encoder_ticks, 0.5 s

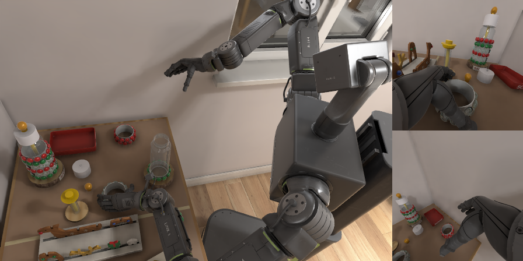R joints -19 133 25 134 -127 38 -30, 501 -170 340, 39 59 -71, 83 -56 0, 81, tips 13 -10 103, 18 89 104, 3 90 105, -11 90 102, -24 88 86. L joints 39 40 -69 100 -14 -56 143, 599 139 40, 60 -51 -61, -70 -71 -10, 81, tips 13 19 99, 17 -97 99, 3 -98 101, -11 -99 98, -24 -95 80. Torso joints 677. Base. Camera 321 537 915, 7 -66 -74, -96 -26 14
1835,3563,2333,3577,608,2485,1708,81,13,-10,103,18,89,104,3,90,105,-11,90,102,-24,88,86,2494,2508,1261,3184,1893,1411,3673,81,13,19,99,17,-97,99,3,-98,101,-11,-99,98,-24,-95,80,677,0,0,2048

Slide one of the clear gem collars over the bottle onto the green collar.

1835,3563,2333,3577,608,2485,1708,81,13,-10,103,18,89,104,3,90,105,-11,90,102,-24,88,86,2494,2503,1261,3176,1889,1414,3674,81,13,9,104,18,-89,104,3,-87,105,-11,-87,102,-24,-86,87,677,0,0,2048
